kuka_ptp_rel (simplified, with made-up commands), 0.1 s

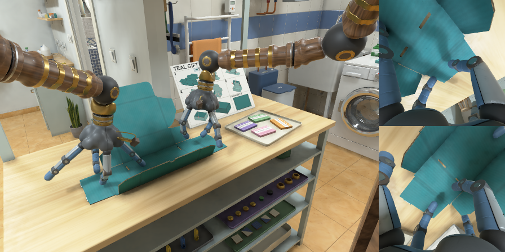R joints 54 41 -93 85 54 -76 34, 639 -172 913, -1 24 -97, 100 -1 -1, 195, tips 0 -135 164, 47 0 179, 0 103 180, -30 0 179. L joints 35 63 -117 80 56 -73 60, 647 216 890, 2 24 -97, -100 4 -1, 50, tips 0 35 179, 146 1 157, 0 -35 179, -146 0 157. Torso joints 624. Base. Camera -67 329 1377, 75 -49 -44, -57 -82 -4

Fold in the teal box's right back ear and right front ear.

R: PTP_REL {A1 -0.21, A2 -0.44, A3 -0.31, A4 0.68, A5 -0.66, A6 -0.13, A7 1.01}
R: GRIP(194.8)
R: SET_thumb({thumb_x 0.0, thumb_y -1.9, thumb_z -0.9})
L: GRIP(49.7)
